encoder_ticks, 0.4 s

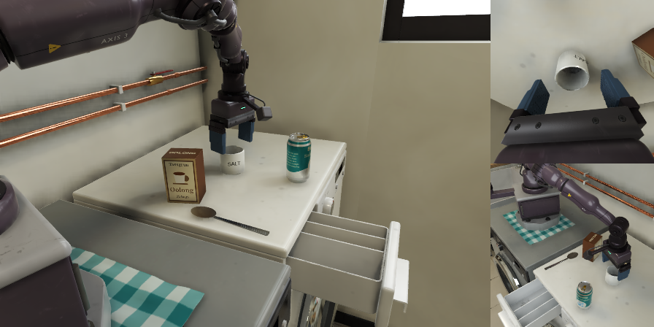R joints 6 76 49 60 -49 62 -57, 523 164 78, -1 9 -100, -100 -8 0, 88. Camera 15 -365 338, 66 64 -40, 68 -73 -3
2122,2909,2607,2727,1488,2755,1396,88

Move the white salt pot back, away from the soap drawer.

2142,2838,2655,2740,1504,2831,1399,88
